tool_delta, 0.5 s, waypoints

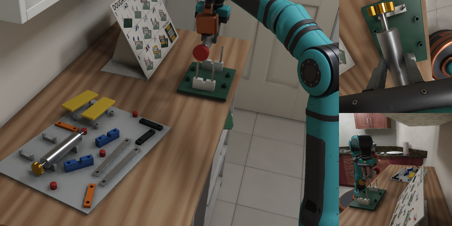R 177 627 1441, -1 100 1, 95 1 -31, 33. Camera 807, 3 55 84, 100 -6 0

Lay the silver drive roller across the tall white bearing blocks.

R518512582500500496468
